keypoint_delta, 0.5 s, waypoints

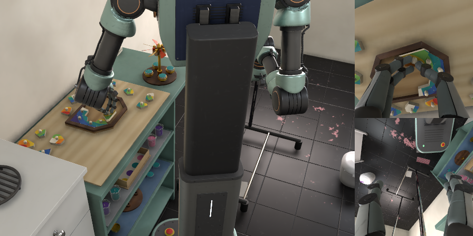R 324 987 1355, 0 100 0, -99 0 -10, 126, tips 0 -75 146, 12 74 147, -12 74 147. L -288 1079 1375, 6 100 1, -67 5 -74, 3, tips 0 11 145, 12 -11 147, -12 -6 146. Base. Camera 1955, 1 63 78, 100 -1 0

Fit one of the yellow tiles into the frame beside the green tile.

R500500499500500501500500501 L501515507502500505496500498t500496499i500506498m500499500 B500500500
